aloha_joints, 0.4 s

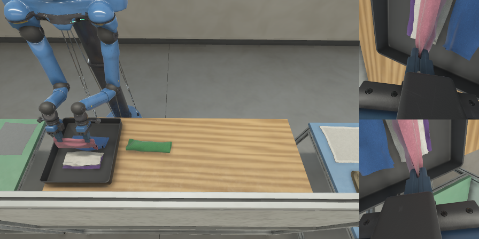R joints -17 12 110 -7 -98 -76, 555 -97 187, 42 0 -91, 91 0 42, 4. L joints -21 13 109 -9 -98 -72, 554 73 187, 42 0 -91, -91 -1 -42, 5. Torso joints 786. Base. Camera 1088 640 1278, -54 0 -84, -2 100 1
[-0.361, 0.224, 1.901, -0.150, -1.716, -1.256, 0.05, -0.296, 0.206, 1.927, -0.119, -1.717, -1.320, 0.04, 0.786, 0.000, 0.000, 0.000]

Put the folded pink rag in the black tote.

[-0.350, 0.219, 1.872, -0.139, -1.697, -1.260, 0.03, -0.301, 0.207, 1.889, -0.116, -1.698, -1.310, 0.02, 0.786, 0.000, 0.000, 0.000]
